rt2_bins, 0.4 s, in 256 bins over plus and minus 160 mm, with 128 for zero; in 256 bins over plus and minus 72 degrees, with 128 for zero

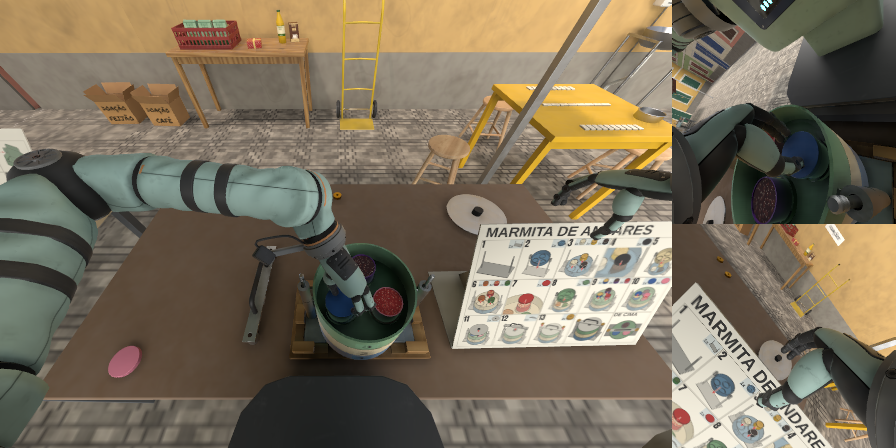R 398 -417 286, -1 1 -100, 99 17 0, 64, tips 13 1 104, 18 78 105, 4 77 105. L 290 -18 190, -1 -1 -100, 64 77 -1, 34, tips 13 -16 104, 18 -62 105, 4 -63 106. Base. Head 0 43. Camera 144 -2 576, 63 0 -77, 0 -100 0

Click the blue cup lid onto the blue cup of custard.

0 128 128 128 128 128 128 53 128 128 128 128 128 128 128 128 128 130 131 124 128 128 128 146 128 128 128 128 128 128 128 128 128 128 128 128 128 128
